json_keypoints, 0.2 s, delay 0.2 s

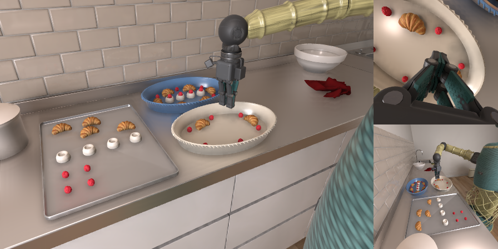R 637 -204 95, -1 -1 -100, 19 -98 1, 0. Base. Camera 107 366 475, 68 -51 -53, -60 -80 1
{"arm": {"points": [638.0, -202.8, 214.7, 635.2, -194.7, 94.6, 639.0, -214.3, 94.9]}, "base": [0.0, 0.0, 0.000]}

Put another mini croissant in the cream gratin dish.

{"arm": {"points": [691.6, -117.9, 214.7, 686.7, -110.6, 94.6, 696.3, -128.4, 94.8]}}
